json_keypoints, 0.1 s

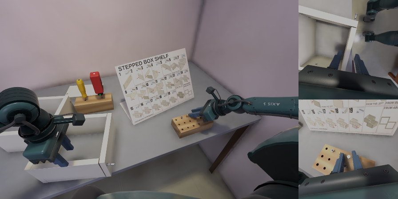R 462 -408 63, 61 36 -71, 51 -86 0, 23. L 384 125 175, 0 -4 -100, -96 28 -2, 40. Base. Head -22 42. Camera 107 -31 577, 69 -28 -67, -37 -93 0
{"right": {"points": [388.8, -450.9, 147.3, 451.1, -389.2, 62.5, 473.1, -426.7, 62.5]}, "left": {"points": [383.5, 130.2, 294.9, 355.2, 133.5, 174.6, 412.6, 116.7, 175.5]}, "base": [0.0, 0.0, 0.000], "head": [-0.382, 0.733]}

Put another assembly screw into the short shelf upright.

{"right": {"points": [388.9, -451.0, 147.3, 457.0, -399.2, 62.5, 467.4, -416.9, 62.5]}, "left": {"points": [383.6, 130.2, 294.9, 355.3, 133.5, 174.6, 412.6, 116.6, 175.5]}, "base": [0.1, -0.2, 0.000]}
